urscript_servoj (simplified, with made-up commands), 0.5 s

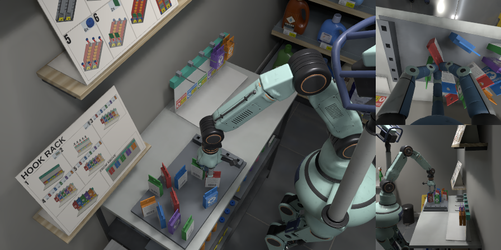R joints -34 25 108 -4 43 -28, 384 265 984, -1 0 -100, 43 90 0, 0, tips 0 -7 144, 7 5 146, -6 1 144. Torso joints 307. Base. Camera 90 926 2184, 31 -53 -79, -87 -50 0
servoj([-0.5963, 0.4315, 1.8847, -0.0736, 0.7523, -0.4827])
rq_move(255)
set_thumb([0.000, -0.007, 0.144])
set_index([0.007, 0.005, 0.146])
set_middle([-0.006, 0.001, 0.144])
set_torso([0.307])
set_base([0.000, 0.000, 0.0000])

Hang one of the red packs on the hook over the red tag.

servoj([-0.4517, 0.2743, 1.8763, -0.0435, 0.9092, -0.4474])
rq_move(180)
set_thumb([0.000, 0.021, 0.123])
set_index([-0.029, -0.017, 0.109])
set_middle([0.028, -0.016, 0.110])
